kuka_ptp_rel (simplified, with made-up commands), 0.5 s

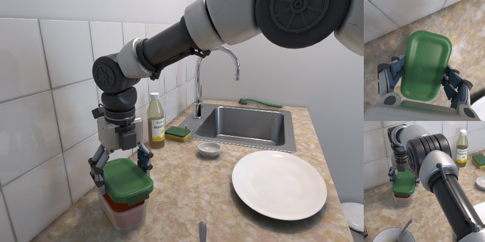R joints 52 72 43 -4 59 30, 439 -556 97, 2 -13 -99, -99 -17 0, 97. Torso joints 205. Camera 533 -18 428, -40 -85 -34, -91 43 -1

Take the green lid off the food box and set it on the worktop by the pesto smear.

PTP_REL {A1 7.15, A2 -11.09, A3 24.23, A4 0.35, A5 -13.81, A6 -6.62}
GRIP(91.1)
